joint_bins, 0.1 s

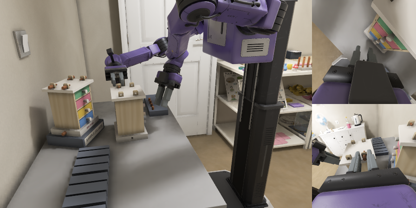R joints 55 24 112 68 123 64 -107, 557 59 194, -9 98 -17, 100 9 0, 21. L joints 103 26 55 128 31 102 -64, 395 135 117, 38 33 -86, 66 -75 0, 24. Torso joints 790. Base. Camera 520 936 428, -12 -92 -36, -99 14 -3

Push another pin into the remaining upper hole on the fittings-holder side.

132 136 125 135 124 128 133 58 128 128 128 128 128 128 128 66 128 128 128 128
